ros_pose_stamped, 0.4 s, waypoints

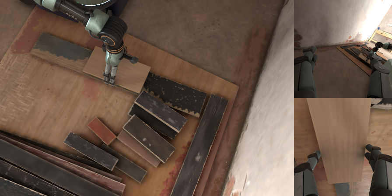R 326 -337 67, 1 -4 -100, 1 -100 4, 113, tips 0 -65 147, 12 65 147, -12 65 148. L 408 271 277, 59 -81 -7, -75 -57 32, 126, tips 0 75 145, 12 -74 147, -12 -74 147. Camera 584 -749 1085, -10 32 -94, 92 39 3
right_pose: {position: {x: 0.3261, y: -0.3373, z: 0.0668}, orientation: {x: 1.000, y: 0.005, z: 0.006, w: 0.019}}
right_gripper: {position: 0.1132}
right_thumb: {thumb_x: 0.0000, thumb_y: -0.0654, thumb_z: 0.1466}
right_index: {index_x: 0.0115, index_y: 0.0648, index_z: 0.1475}
right_middle: {middle_x: -0.0115, middle_y: 0.0650, middle_z: 0.1475}
left_pose: {position: {x: 0.4081, y: 0.2714, z: 0.2769}, orientation: {x: 0.696, y: -0.220, z: 0.549, w: 0.406}}
left_gripper: {position: 0.1261}
left_thumb: {thumb_x: 0.0000, thumb_y: 0.0752, thumb_z: 0.1454}
left_index: {index_x: 0.0115, index_y: -0.0741, index_z: 0.1465}
left_middle: {middle_x: -0.0115, middle_y: -0.0741, middle_z: 0.1465}

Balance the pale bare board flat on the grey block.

right_pose: {position: {x: 0.3258, y: -0.3399, z: 0.1023}, orientation: {x: 0.999, y: 0.003, z: 0.025, w: 0.025}}
right_gripper: {position: 0.1261}
right_thumb: {thumb_x: 0.0000, thumb_y: -0.0754, thumb_z: 0.1458}
right_index: {index_x: 0.0115, index_y: 0.0731, index_z: 0.1474}
right_middle: {middle_x: -0.0115, middle_y: 0.0736, middle_z: 0.1465}
left_pose: {position: {x: 0.4081, y: 0.2713, z: 0.2769}, orientation: {x: 0.697, y: -0.220, z: 0.549, w: 0.406}}
